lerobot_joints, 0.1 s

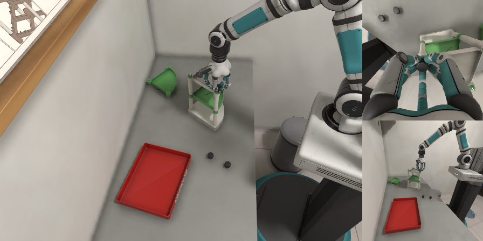R joints 3 21 111 0 48 77, 549 -29 296, 0 0 -100, 17 -99 0, 24, tips 0 -20 147, 19 -6 146, 11 17 146, -12 17 146, -19 -7 146. Torso joints 706. Base. Camera 233 787 1110, 34 -54 -77, -88 -48 -5
{"j1.pos": 3.5, "j2.pos": 20.8, "j3.pos": 111.1, "j4.pos": -0.1, "j5.pos": 48.1, "j6.pos": 76.8, "grip.pos": 15, "thumb_x.pos": 0.0, "thumb_y.pos": -19.7, "thumb_z.pos": 146.8, "index_x.pos": 19.0, "index_y.pos": -5.8, "index_z.pos": 146.1, "middle_x.pos": 11.3, "middle_y.pos": 16.6, "middle_z.pos": 146.4, "ring_x.pos": -12.4, "ring_y.pos": 16.7, "ring_z.pos": 146.2, "little_x.pos": -19.4, "little_y.pos": -6.9, "little_z.pos": 146.3, "t1.pos": 706.0, "forward.pos": 0.0, "left.pos": 0.0, "turn_left.pos": 0.0}

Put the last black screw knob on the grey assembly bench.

{"j1.pos": 3.4, "j2.pos": 20.8, "j3.pos": 111.1, "j4.pos": -0.3, "j5.pos": 48.1, "j6.pos": 50.9, "grip.pos": 5, "thumb_x.pos": 0.0, "thumb_y.pos": -7.0, "thumb_z.pos": 140.7, "index_x.pos": 4.4, "index_y.pos": -1.3, "index_z.pos": 137.6, "middle_x.pos": 2.6, "middle_y.pos": 2.0, "middle_z.pos": 137.4, "ring_x.pos": -1.7, "ring_y.pos": 3.0, "ring_z.pos": 137.6, "little_x.pos": -3.2, "little_y.pos": -0.5, "little_z.pos": 137.7, "t1.pos": 706.0, "forward.pos": 0.0, "left.pos": 0.1, "turn_left.pos": 0.0}
